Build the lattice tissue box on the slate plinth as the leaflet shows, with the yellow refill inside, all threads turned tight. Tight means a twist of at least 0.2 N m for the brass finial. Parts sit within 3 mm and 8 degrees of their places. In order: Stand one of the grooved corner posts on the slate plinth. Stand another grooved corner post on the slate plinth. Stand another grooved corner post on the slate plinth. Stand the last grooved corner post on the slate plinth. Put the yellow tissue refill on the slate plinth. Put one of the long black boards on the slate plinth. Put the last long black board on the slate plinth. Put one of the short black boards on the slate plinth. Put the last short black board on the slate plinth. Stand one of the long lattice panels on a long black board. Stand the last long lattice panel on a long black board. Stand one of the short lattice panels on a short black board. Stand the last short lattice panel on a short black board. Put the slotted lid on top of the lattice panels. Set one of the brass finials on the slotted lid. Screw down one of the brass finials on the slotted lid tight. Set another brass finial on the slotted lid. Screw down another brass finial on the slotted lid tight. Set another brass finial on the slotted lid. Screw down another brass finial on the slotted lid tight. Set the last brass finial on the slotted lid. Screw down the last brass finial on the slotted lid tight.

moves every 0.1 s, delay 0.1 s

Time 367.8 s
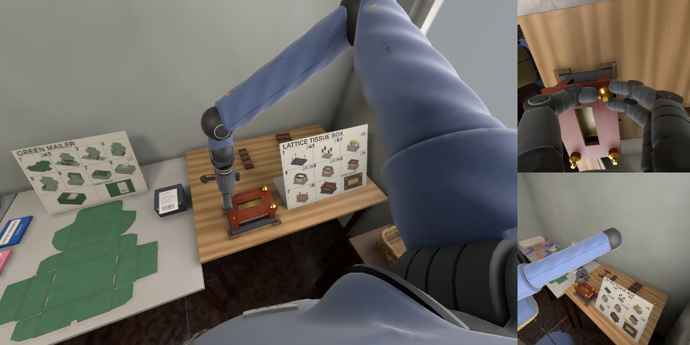C548 R473664361496600500494499600014t500480658i515517659m485516659e564522390 E481548

R499500498501546499500
R498500499500547499500e497509502
R498500499500547500500
R499500499501546500500
R499500499500546500500e497508501
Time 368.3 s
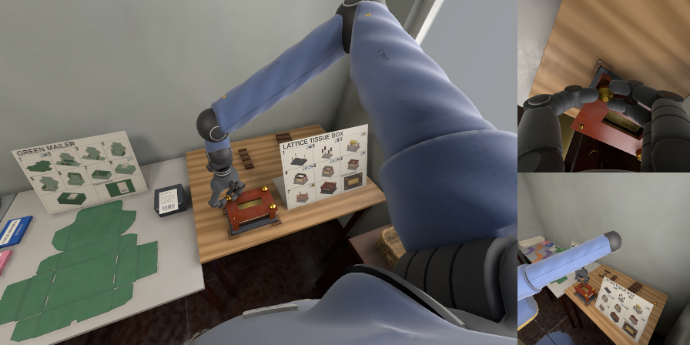C548 R473664361498600504574499568013t500480658i515517659m485516659e563526391 E481548

R499500499500546499500
R499500499500547499500
R499500499500547500500
R499500499500548500500e499510501
R499500499500548499500
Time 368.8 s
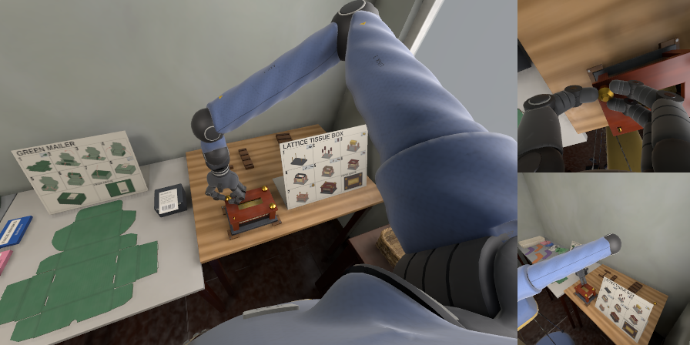C548 R473664361501600504599499485013t500481658i515517659m485516659e562531391 E481548

R499500499500548499500
R500500499500548499500e503511501
R500500499500548499500
R500499499500548500500
R500499499500548500500e507512500
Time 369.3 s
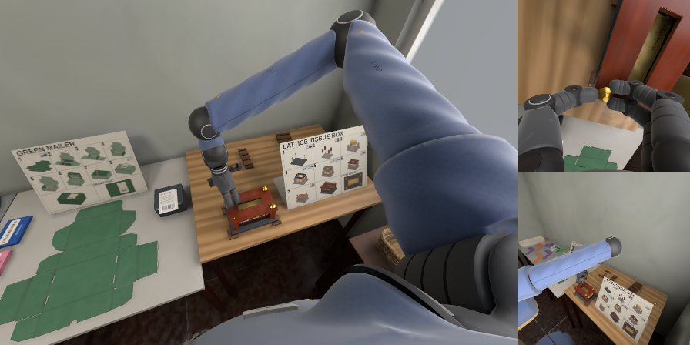C548 R473664361505600500548498412013t500481658i515517659m485516659e562535392 E481548

R500500499500548499500
R500500499500548499500
R500499499500548499500e509512500
R500499499500548500500
R500500498501548500500
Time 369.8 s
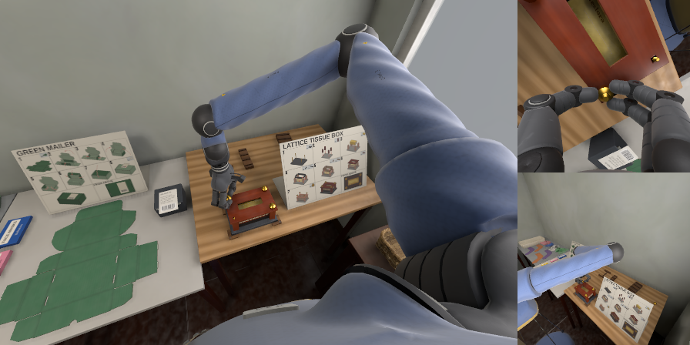C548 R473664362504600496458498409013t500481658i515517659m485516659e566541392 E481548

R500500498500547499500e511510500
R499499499500548500500
R499499498500548500500
R500499498500547500500
R500500499500547500500e510510500
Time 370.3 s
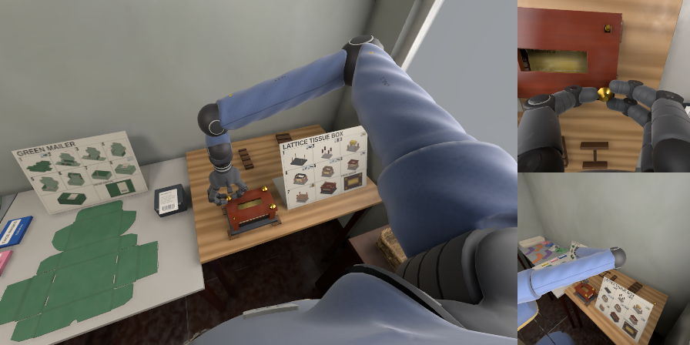C548 R473665361500600495402499478013t500480658i515517659m485515659e572548392 E481548

R499500498500547499500
R499499498500546500500
R499499498500545500500e508509499
R499499498500539500500
R499499499500522500500
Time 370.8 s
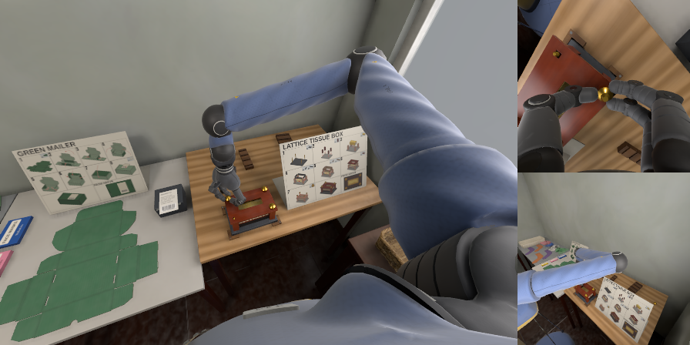C548 R473665361496600497422499563013t500480658i515517659m485515659e576553392 E481548

hold
hold
R499498499501500497500i500496499e491491502
R499497498502497495500t500502499i500498499m500499500e482478503
R499497499502483497500t500499500i500501500m500501500e485474501
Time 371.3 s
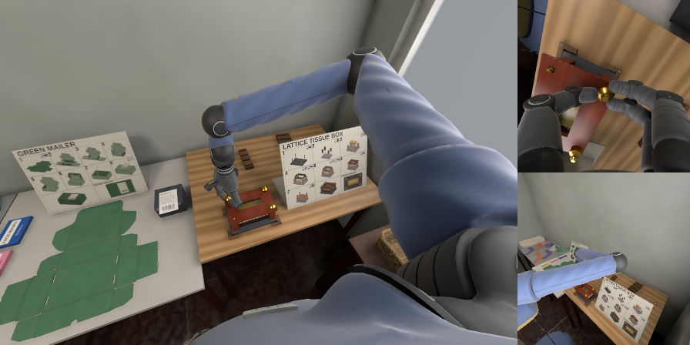C548 R473665361497600498436500577013t500480658i515517659m485515659e574552392 E481548

R500497499501468499500t500498500i500502500m500502500
R500497499500461500500t500497500i500503500m500503500
R500498500500457500500t500497500i500503500m500503500e502493500
R500498501500454500500t500498500
R499498500500454500500e498493499
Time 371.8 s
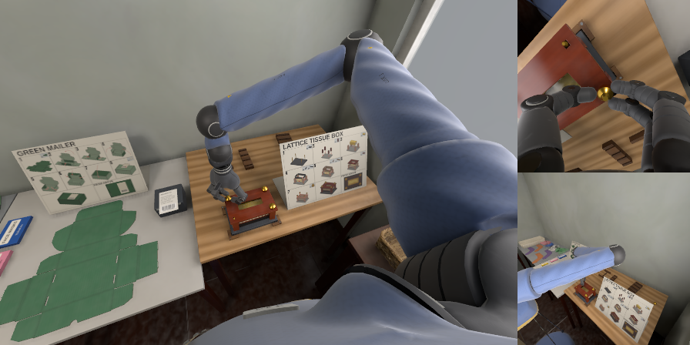C548 R474664361500600500404500529020t500477659i515520660m485519660e570543392 E481548

R499498499500454500500m500502500
R499498499500453500500i500501500m500503500e498492499
R498499500500453500500
R498499500500453500500e499493500
R499499499500453500500
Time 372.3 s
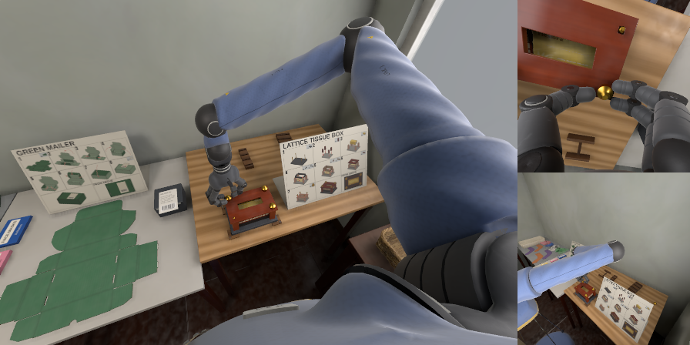C548 R473663362500600500418500443023t500476658i515522660m485522660e568538392 E481548

R498498499500453501500e499492499
R498499498500453501500
R499499498500453500500e497492499
R498499498500454500500
R498498499500455500500
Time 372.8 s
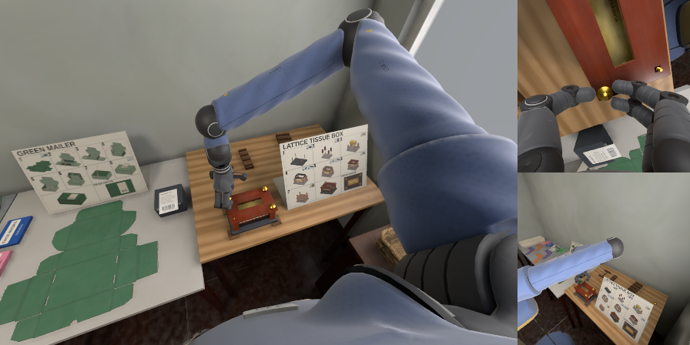C548 R473664362500600500495500400024t500476659i515522660m485522660e566533392 E481548

R499498499500456500500e501501500
R499499498500456500500
R499499497500455501500
R499499497500454501500e500492499
R499499497500453500500
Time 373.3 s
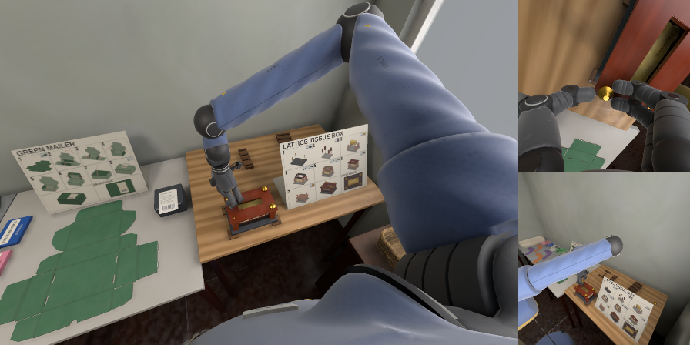C548 R472663361500600500573500432024t500476659i515522660m485522660e564531391 E481548

R499498498500453500500
R499498498500454500500e498492499
R500499498500453501500
R500499498500453501500e498491498
R501499498500454500500
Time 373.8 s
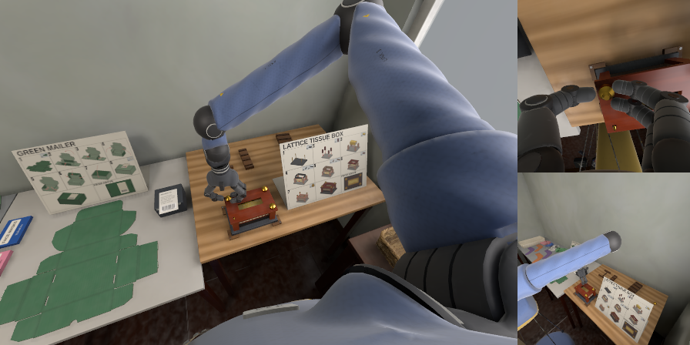C548 R472664361500600500599500516024t500476659i515522660m485522660e562526391 E481548

R500498498500454500500
R500499498500453500500e497490498
R500499498500453501500
R501498498500454500500
R501498499500453500500e498491498
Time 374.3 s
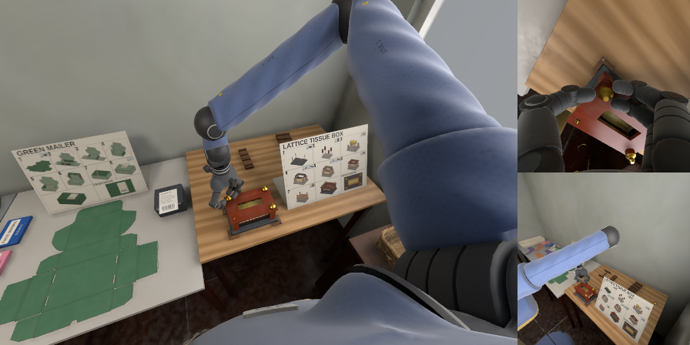C548 R473664360500600500549500587024t500476659i515522660m485522660e559520389 E481548

R501499499500457500500
R501499499500475500500
hold
hold
R499499498500500500500t500502500
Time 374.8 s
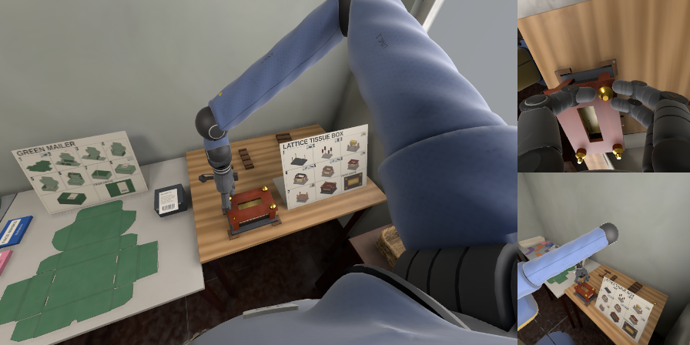C548 R474663361500600500492500600024t500476659i515522660m485522660e558516388 E481548

R499500498t500506500i500495500m500495500
R500501498
hold
R500500499t500498500i500501500m500495500
Rt500499499i500499499m500499499
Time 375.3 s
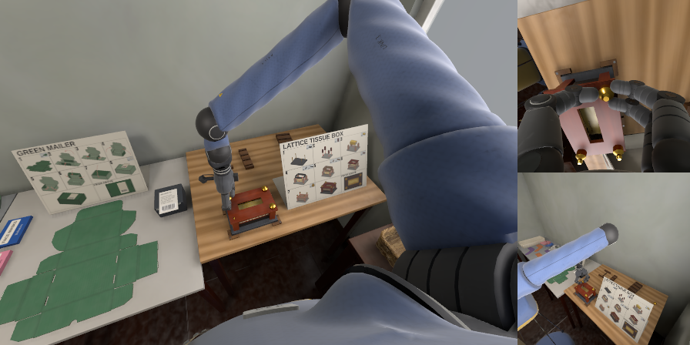C548 R474664360500600500492500600016t500481659i515519660m485518660e558517389 E481548

R500500498500504500500t500502498i500497499m500498499
R499499498500520500500t500504498i500496498m500498498
R498499498500538500500e506508502
R498499499500546500500t500503499i500496499m500497499
R499498499500547500500t500503498i500496498m500496498
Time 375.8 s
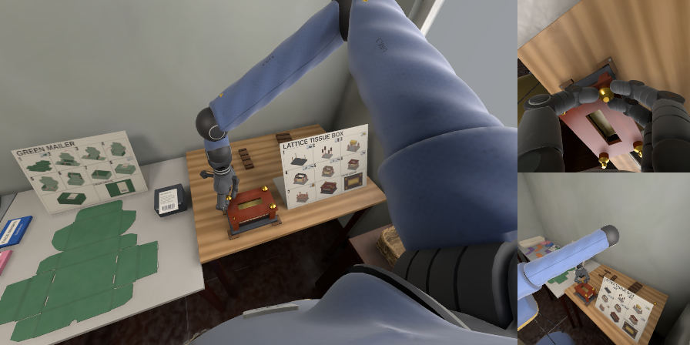C548 R473664360500600499532501595014t500481657i515519659m485517659e559518389 E481548

R499498499501547500500t500504498i500495498e505512502
R499499499501547499500
R498499499500548499500t500506498i500494498m500496499
R499498499500548500500i500495498e507511502
R499498500500547500500t500505498
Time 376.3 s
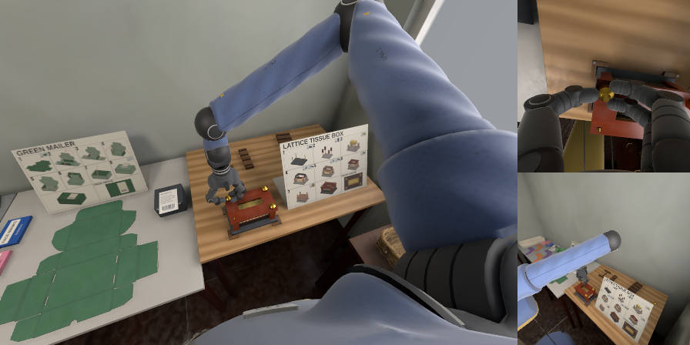C548 R473664360500600499595500532013t500481657i515518660m485516659e561525390 E481548

R499499500500547500500
R500499500500548499500e505509501
R500499500501548499500
R500499499501547499500
R500499499500547500500
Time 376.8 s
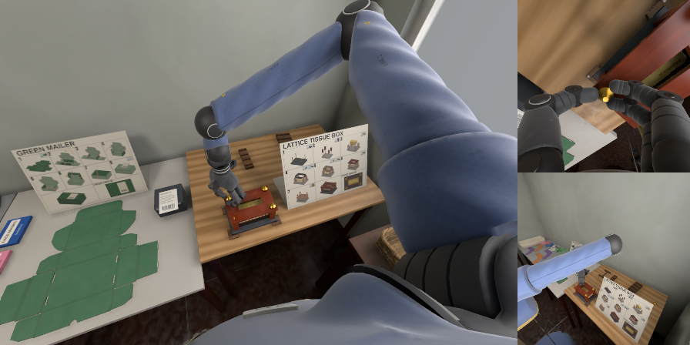C548 R473664361500600500583500444013t500481658i515517660m485516659e564530391 E481548

R500499499500547500500e506510501
R501499499500547500500
R501499499500547499500
R501499499500547499500e506509501
R501499499500547499500
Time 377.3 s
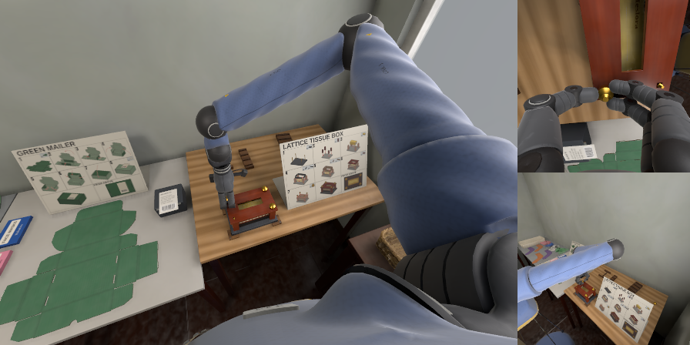C548 R473665362500600499507499400013t500481658i515517660m485515659e567536392 E481548

R501499498500547499500
R501499498500547500500e507509500
R501499498500547500500
R501499498500548499500
R501499498500548499500e504510500
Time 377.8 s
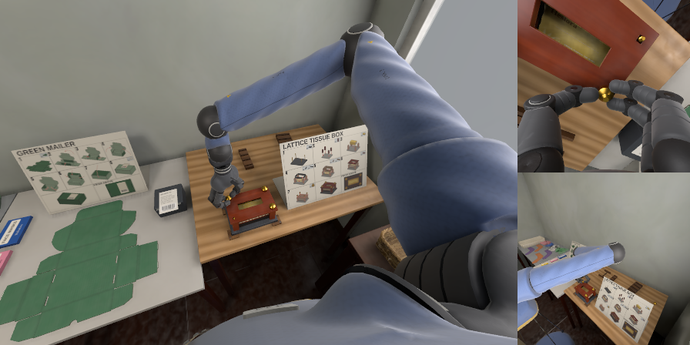C548 R474665362500600499425499434013t500481658i515517660m485516660e569541392 E481548

R500499497501547500500
R500499497500547500500e506507500
R500499497500547500500
R500499497500546500500
R499499497500545500500
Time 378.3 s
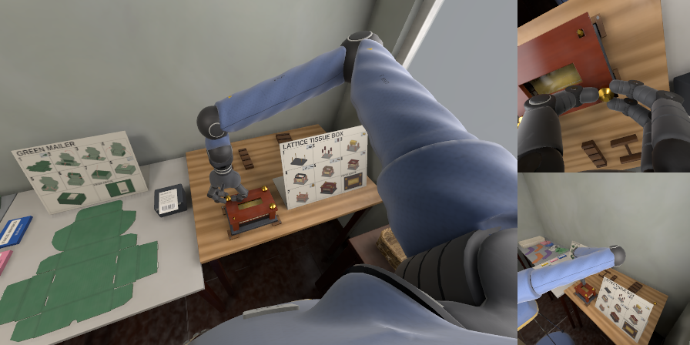C548 R474665361500600500402500519013t500481658i515518660m485516660e570545392 E481548

R499499497500545499500e503507501
R499499497500545499500
R499499498500533500500
R499499498500514500500
R499499498500503500500
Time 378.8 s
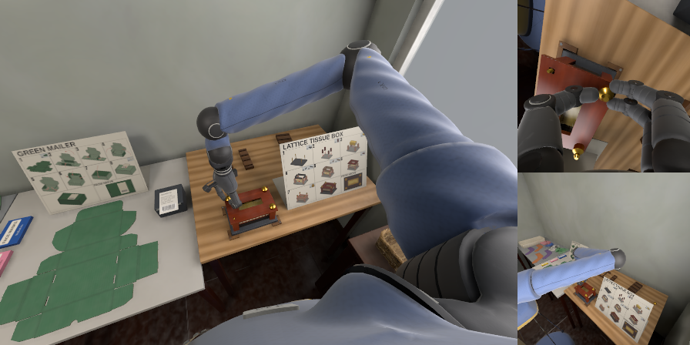C548 R474665360500600499439500580013t500482658i515518660m485516660e572550392 E481548

Rt500504499
Rt500503499i500496498m500498499
R499498499t500501499i500498499m500499499e502495500
Rt500500499i500500501m500499500e501491500
Rt500499500i500502500m500501500
